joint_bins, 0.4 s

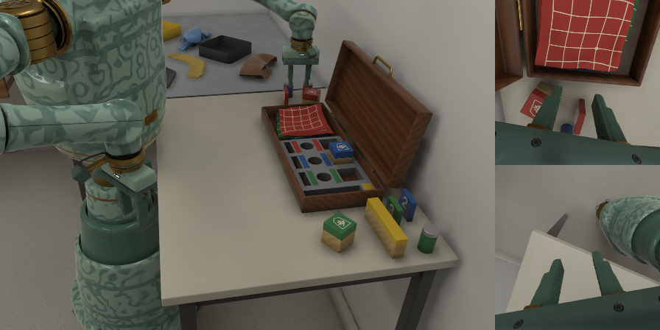R joints 96 77 -118 138 -135 86 -30, 290 -305 945, -1 0 -100, -94 34 1, 40. L joints 70 78 -83 97 -123 87 -72, 409 476 927, 1 1 -100, -92 -40 -1, 42. Torso joints 380. Base. Camera 744 -876 1537, -29 77 -56, 93 36 1

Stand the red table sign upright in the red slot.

128 128 128 128 128 128 128 92 112 156 125 124 148 100 105 120 128 128 128 128
